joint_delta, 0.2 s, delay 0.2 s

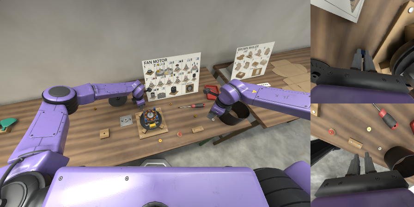R joints 147 67 19 128 74 78 -28, 392 -308 171, 0 0 -100, 80 -60 0, 18. L joints 83 25 67 80 67 75 -28, 531 108 26, 0 0 -100, -89 -45 0, 11. Torso joints 831. Base. Head 0 57. Camera 120 0 713, 54 0 -84, 0 -100 0

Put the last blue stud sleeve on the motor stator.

R501501499500499500500500 L592552527637499591539489 B500500500 E500499
